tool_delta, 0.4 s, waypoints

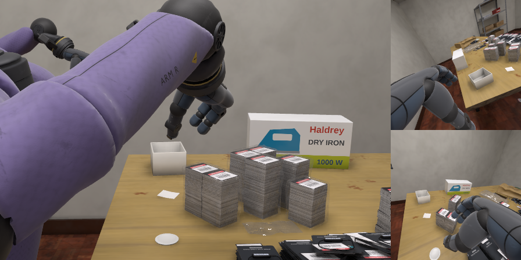R -10 119 575, -34 85 40, 69 -7 72, 39, tips 17 13 105, 26 68 107, 7 68 107. L -293 113 1110, 22 94 -26, -96 16 -21, 83, tips 17 11 104, 26 -92 107, 7 -92 107. Camera 326, 0 21 98, 100 -1 0

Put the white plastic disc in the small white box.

R488498553515485454501t500500500i500500500m500500500 L501500500500500500500t500500500i500500500m500500499
